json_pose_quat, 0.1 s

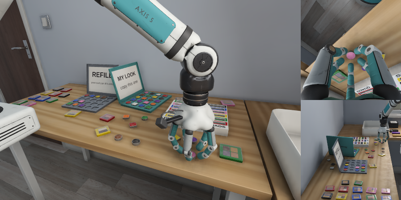R 257 -562 26, 0 0 -100, 99 -12 0, 39, tips 0 -27 146, 26 -9 147, 16 22 147, -16 22 147, -26 -8 147. Base. Camera -115 -586 333, 86 33 -38, 34 -94 -4
{"arm": {"position": [0.257, -0.562, 0.026], "rotation": [0.001, -0.748, -0.664, 0.000], "gripper": 0.039, "thumb": [0.000, -0.027, 0.146], "index": [0.026, -0.009, 0.147], "middle": [0.016, 0.022, 0.147], "ring": [-0.016, 0.022, 0.147], "little": [-0.026, -0.008, 0.147]}, "base": [0.000, 0.000, 0.000]}

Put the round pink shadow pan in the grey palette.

{"arm": {"position": [0.257, -0.562, 0.023], "gripper": 0.034, "thumb": [0.000, -0.024, 0.146], "index": [0.022, -0.008, 0.147], "middle": [0.014, 0.019, 0.147], "ring": [-0.014, 0.019, 0.147], "little": [-0.022, -0.007, 0.147]}}
